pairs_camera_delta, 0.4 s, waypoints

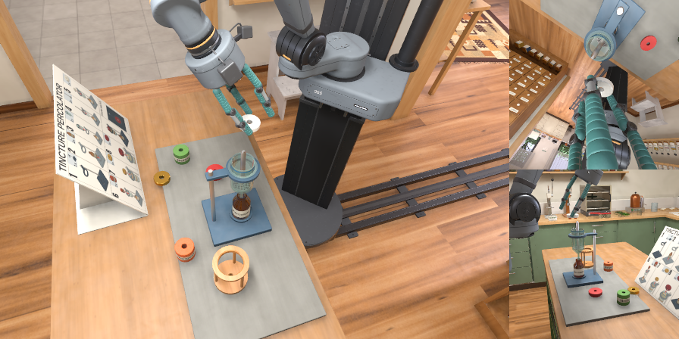R 0 -119 768, 44 54 72, -90 29 34, 57. Camera 1723, 6 -62 -78

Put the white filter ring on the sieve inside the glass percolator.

position x=-8 y=+51 z=-20 rotation rx=-0.6 ry=+0.1 rz=+0.1 grip=-3
